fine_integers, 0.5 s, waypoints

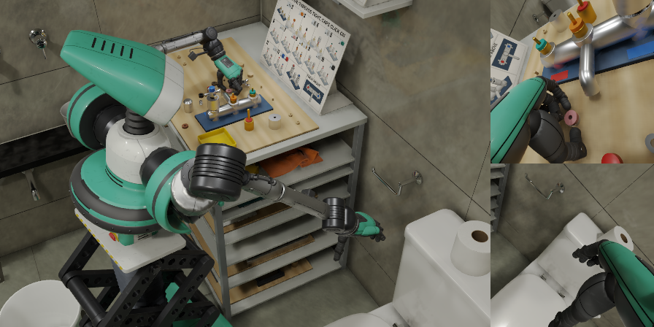R 362 -468 933, 1 0 -100, 100 0 1, 96, tips 15 -12 123, 21 106 124, 4 106 125, -13 107 122, -28 104 102. L 611 363 848, 0 1 -100, -22 98 1, 18, tips 17 -24 106, 17 -70 107, 6 -44 74, -10 -41 66, -22 -39 59. Base. Camera -407 -1041 2045, 45 59 -67, 77 -63 -4
36238,-46787,93270,22206,22159,52,9600,1494,-1204,12306,2111,10566,12424,395,10633,12532,-1254,10669,12163,-2815,10436,10223,61100,36264,84765,3450,-31202,-98,1791,1682,-2389,10627,1692,-6975,10750,612,-4385,7428,-990,-4060,6556,-2161,-3897,5943,0,0,0

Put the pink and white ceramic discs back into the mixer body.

36143,-46855,93299,22227,22206,3,9600,1492,-1200,12307,2112,10562,12425,393,10631,12533,-1256,10666,12164,-2816,10434,10224,61156,36216,84398,3448,-31217,-97,1172,1782,-2889,10624,1805,-6535,10792,612,-4390,7443,-993,-4020,6499,-2139,-3894,5952,3,-15,0
